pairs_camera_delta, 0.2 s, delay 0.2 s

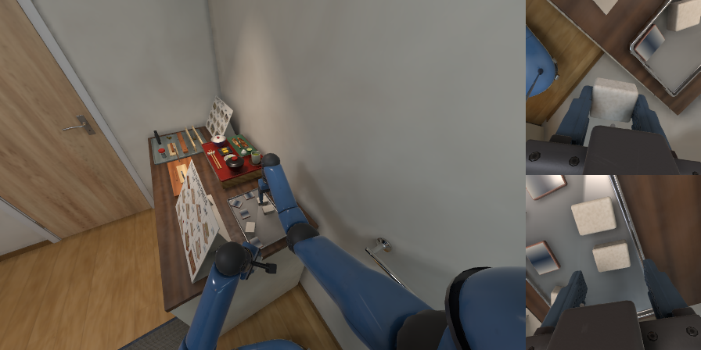R 30 115 860, -1 75 66, 96 -19 22, 70. L -33 305 619, 20 46 86, 42 -84 35, 49. Base. Head -9 41. Camera 1569, 0 -76 -65

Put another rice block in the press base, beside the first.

R: position x=-1 y=+30 z=+20 rotation rx=-1.0 ry=+0.3 rz=-0.4 | L: position x=+0 y=+0 z=+0 rotation rx=-0.2 ry=-0.1 rz=+0.0 grip=-1 | base forward=+0 left=+0 turn_left=+0.0
